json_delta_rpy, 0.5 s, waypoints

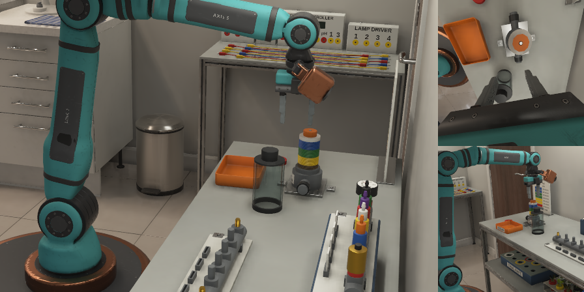R 666 138 208, 0 0 -100, 97 24 0, 58. Camera 1161 -1556 767, -36 87 -34, 92 39 2

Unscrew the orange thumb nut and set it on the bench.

{"arm": {"position": {"x": 19.2, "y": 60.3, "z": -8.2}, "rotation": {"roll": 0.0, "pitch": 0.2, "yaw": -54.4}}}
